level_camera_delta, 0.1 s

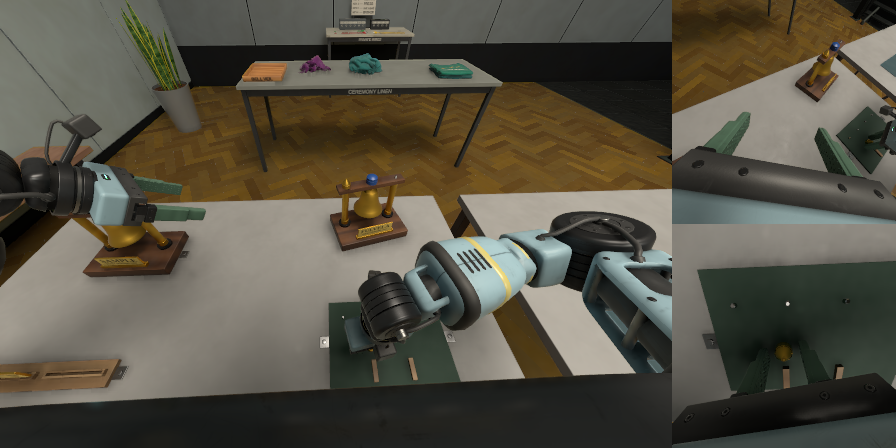R 75 521 130, 0 100 1, 97 0 23, 41. L -278 276 308, 53 64 55, 73 -1 -69, 90. Base. Camera 1363, 0 74 67, 100 0 0

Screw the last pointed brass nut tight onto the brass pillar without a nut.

R500500500500500499480 L500500500 B500500500
